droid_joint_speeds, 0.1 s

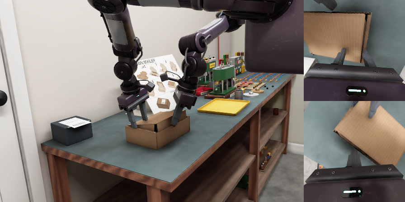R joints 85 21 -108 111 -61 -29 130, 417 11 84, 31 18 -93, 68 -73 9, 0. L joints 99 22 -126 85 -46 17 -25, 531 73 84, 0 -23 -97, 2 97 -23, 49. Torso joints 767. Base. Camera -139 782 397, 63 -74 -24, -77 -64 -6

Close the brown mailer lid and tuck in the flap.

[0.33, -0.22, 0.33, -0.49, -0.72, 1.18, -0.09, 1.00, 0.01, 0.01, 0.00, 0.00, 0.00, 0.01, 0.00, 0.54, -0.006, 0.000, 0.000, 0.00]
